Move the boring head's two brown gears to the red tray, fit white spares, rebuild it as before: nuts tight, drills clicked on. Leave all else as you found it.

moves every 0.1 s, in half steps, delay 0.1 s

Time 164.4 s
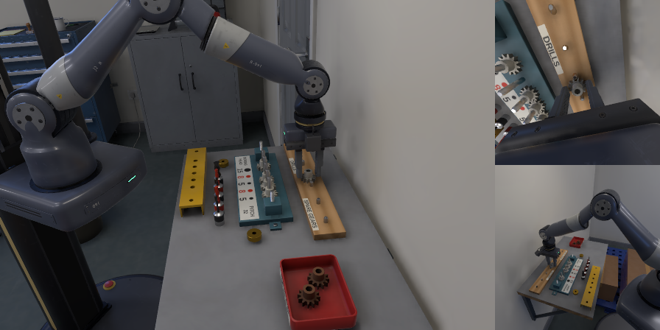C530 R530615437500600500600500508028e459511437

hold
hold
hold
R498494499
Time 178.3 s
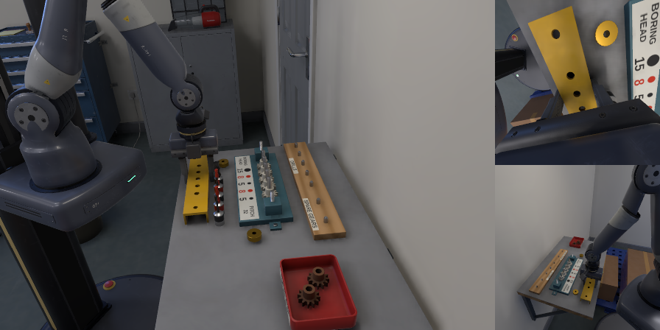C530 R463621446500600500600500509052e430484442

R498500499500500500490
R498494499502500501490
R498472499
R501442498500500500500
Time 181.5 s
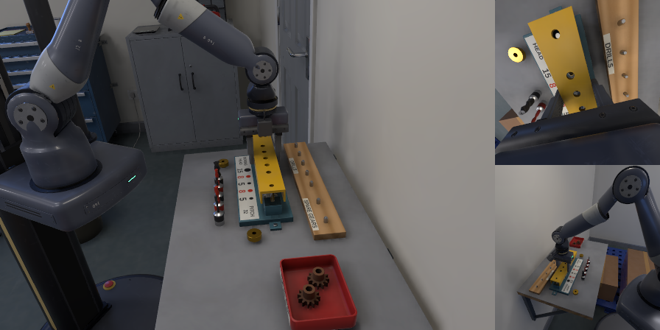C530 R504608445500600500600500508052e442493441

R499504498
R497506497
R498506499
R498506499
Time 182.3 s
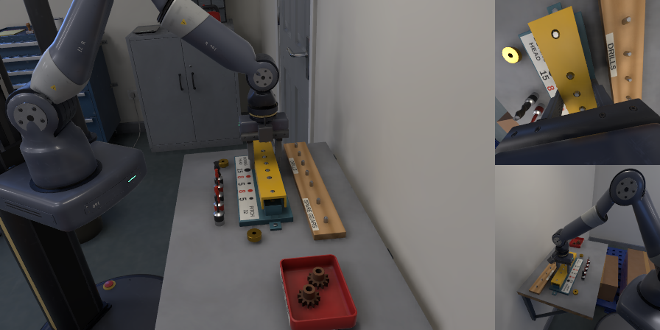C530 R504612445499600500600501509052e444495441

R499506498
R499506498
R496508499
R496508499
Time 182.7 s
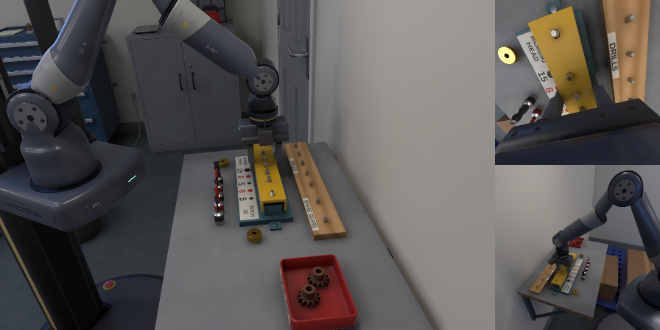C530 R505614445500600500600500509052e446496441

R498506499
R498506499
R498506499
R496504499
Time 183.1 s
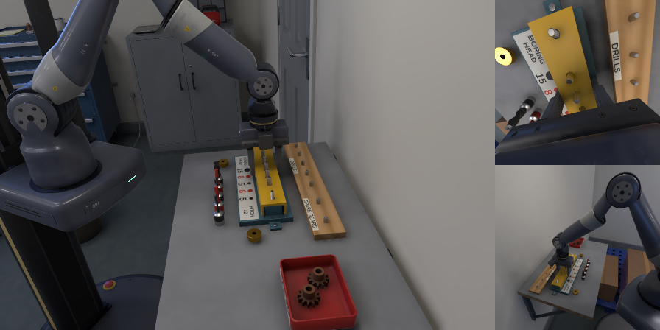C530 R505616445500600500600500509052e446497441

R498496499
hold
hold
hold
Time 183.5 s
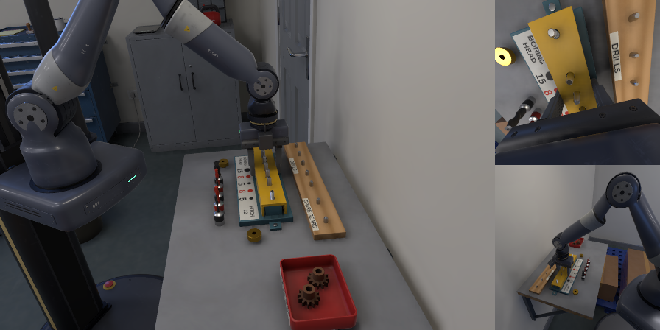C530 R505616445499600500600500509052e446497441

hold
hold
R497498497500500500516
hold
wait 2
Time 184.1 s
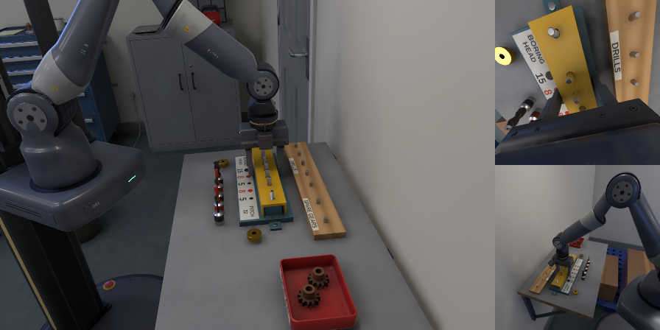C530 R504616445499600500600501509068e446497441

hold
hold
R498486499
R498462499
R498438501
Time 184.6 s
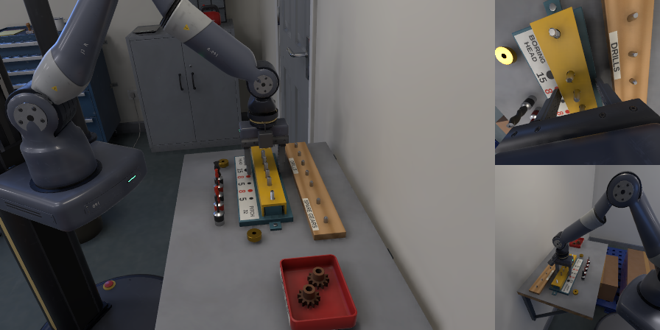C530 R505613445499600500600501509068e445495441

R496418501
R485428508500482500476
R467456520501448498500
R451490532502422501500
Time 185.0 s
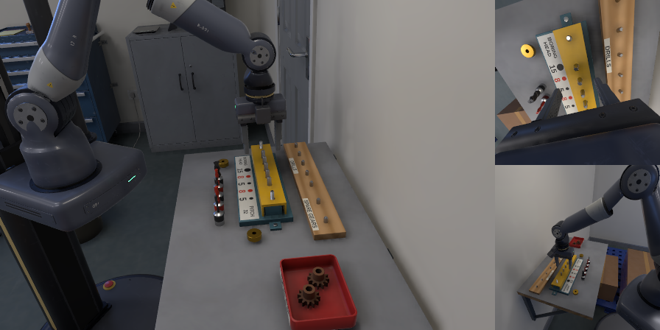C530 R501599447500600500596500527055e435488442

R443514538502412501500
R440528541500408500500
R440530543500406500500
R438532543502408501500
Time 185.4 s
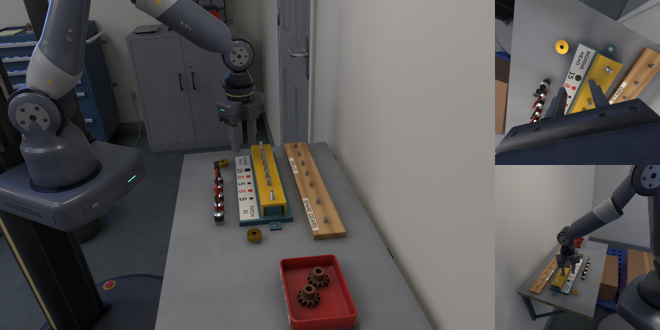C530 R489604457500600500557500582044e431485446

R441532539502416501500
R446532535500424500500
R459532528500430500500
R472526517502448501500
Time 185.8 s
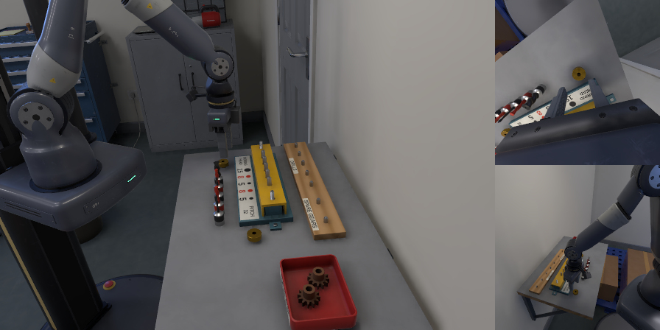C530 R478611464500600500502500600044e429485451

R488512507502476501500
hold
R498498499500500500500
hold
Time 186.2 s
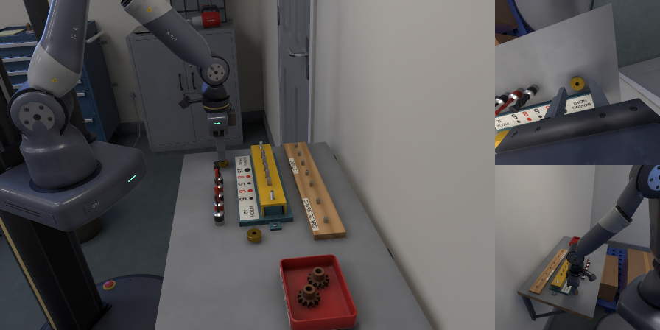C530 R476613465500600500491500600044e430485451

R499506498
R501520498
R501530498
R501530498
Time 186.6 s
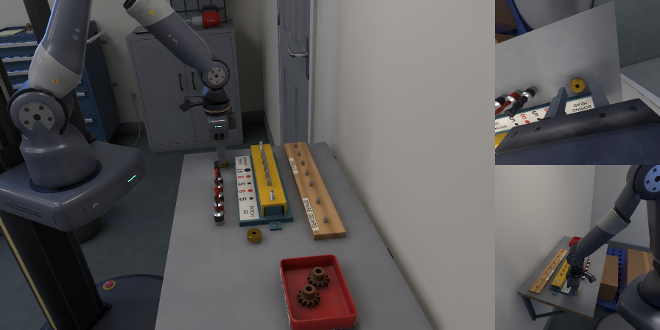C530 R476617465500600500491500600044e433488452

R499524498
R498512499
R498504499500500500460
R498500499500500500460
